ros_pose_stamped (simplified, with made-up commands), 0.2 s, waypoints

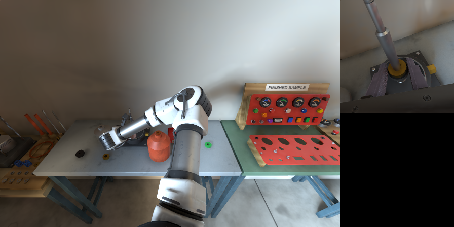R 825 81 937, 80 -31 -52, -36 -93 1, 36. Base. Camera 256 -16 1470, 76 -15 -63, -20 -98 0
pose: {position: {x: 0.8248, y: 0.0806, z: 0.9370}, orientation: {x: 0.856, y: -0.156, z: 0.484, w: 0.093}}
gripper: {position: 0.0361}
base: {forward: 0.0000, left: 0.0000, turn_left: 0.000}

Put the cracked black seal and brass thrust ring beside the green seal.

pose: {position: {x: 0.8243, y: 0.0817, z: 0.9928}, orientation: {x: 0.853, y: -0.156, z: 0.489, w: 0.094}}
gripper: {position: 0.0248}
base: {forward: 0.0001, left: 0.0002, turn_left: 0.000}
